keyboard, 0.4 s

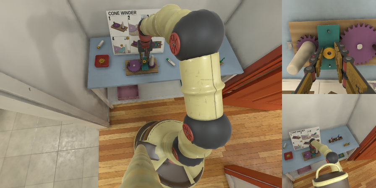R 27 708 537, 1 100 -1, -99 1 -12, 25. Camera 785, 0 93 36, 100 0 0

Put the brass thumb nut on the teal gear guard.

> e6 x25
